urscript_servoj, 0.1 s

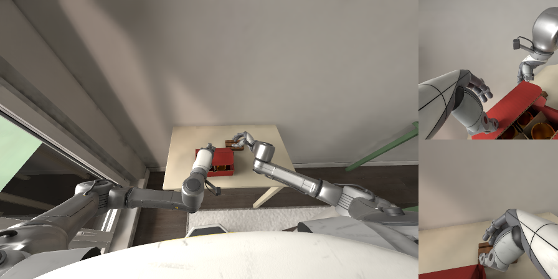R joints 13 45 -50 101 -9 -36 117, 607 -210 120, 30 59 -75, 90 -43 2, 26, tips 15 29 134, 25 72 136, 6 71 135, -11 44 71. L joints 33 27 -91 115 -41 -79 92, 472 -49 207, 55 -18 -82, -78 26 -57, 44, tips 14 -20 135, 25 -80 136, 7 -80 136, -11 -44 71. Torso joints 901. Base. Head -6 53. Camera 128 -9 799, 60 -6 -80, -10 -99 0
servoj([0.2275, 0.7892, -0.8746, 1.7651, -0.1561, -0.6215, 2.0412]) # right
rq_move(191) # right
set_thumb([0.015, 0.029, 0.134]) # right
set_index([0.025, 0.072, 0.136]) # right
set_middle([0.006, 0.071, 0.135]) # right
set_ring([-0.011, 0.044, 0.071]) # right
servoj([0.5832, 0.4744, -1.5799, 2.0042, -0.7191, -1.3790, 1.5975]) # left
rq_move(147) # left
set_thumb([0.014, -0.020, 0.135]) # left
set_index([0.025, -0.080, 0.136]) # left
set_middle([0.007, -0.080, 0.136]) # left
set_ring([-0.011, -0.044, 0.071]) # left
set_torso([0.901])
set_base([0.000, 0.000, 0.0000])
set_head([-0.1011, 0.9188])

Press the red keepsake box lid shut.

servoj([0.4045, 0.8127, -1.0197, 1.6721, 0.0382, -0.5288, 1.9115]) # right
rq_move(190) # right
servoj([0.5788, 0.4742, -1.5808, 1.9879, -0.7267, -1.3662, 1.6089]) # left
rq_move(145) # left
set_thumb([0.014, -0.020, 0.134]) # left
set_index([0.025, -0.081, 0.136]) # left
